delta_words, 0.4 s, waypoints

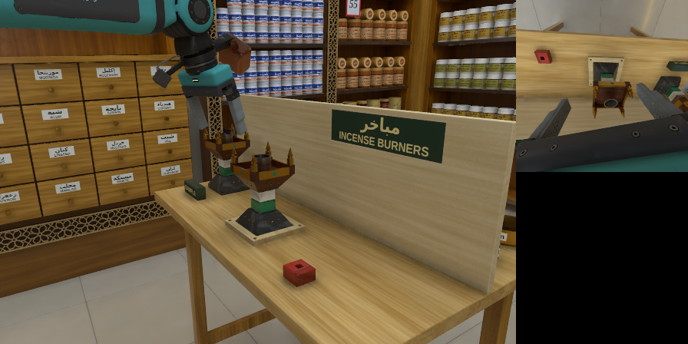R -81 117 781, 22 95 23, -74 0 68, 110. Camera 395, -1 27 96, 100 3 0

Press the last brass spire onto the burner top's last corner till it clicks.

R left 13 up 10 near 6 tipaway 0
